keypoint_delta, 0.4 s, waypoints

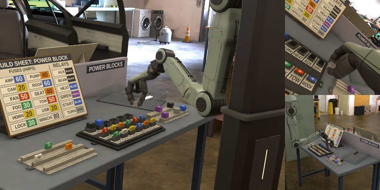R 13 517 1842, 0 100 0, -82 0 57, 21, tips 19 37 148, 31 77 150, 8 77 150, -13 50 69. Base. Camera 613, 2 25 97, 100 -8 0

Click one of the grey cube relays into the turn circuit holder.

R434500425486500509510500491t503531488i497483494m499484493r500502499 B500500500
